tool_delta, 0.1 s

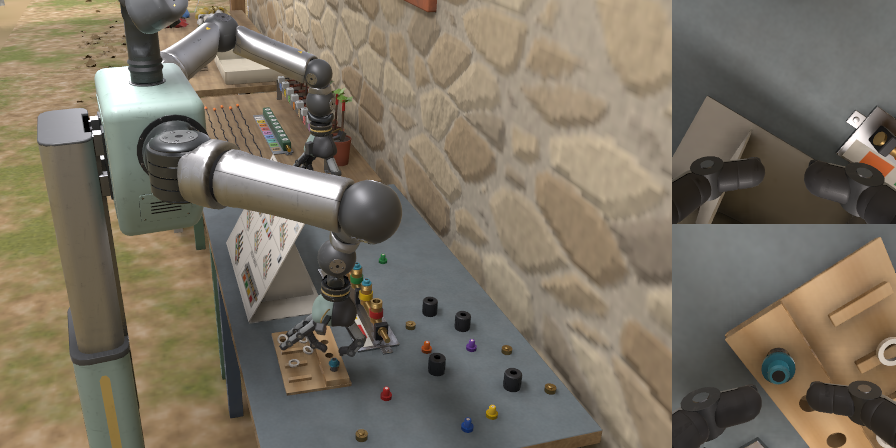R -9 939 1249, -4 100 0, -97 -4 25, 24, tips 0 -22 129, 23 103 129, 0 20 130, -23 103 129. L -42 806 1844, 0 100 0, 70 0 -71, 21, tips 0 21 129, 23 -102 130, 0 -18 131, -23 -102 130. Base. Camera 1006, 0 45 89, 100 0 0

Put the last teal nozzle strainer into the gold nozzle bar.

R499499505500500500499t500500500i500500500m500500500r500500500 L500500500500500500501t500500500i500500500m500500500r500500500
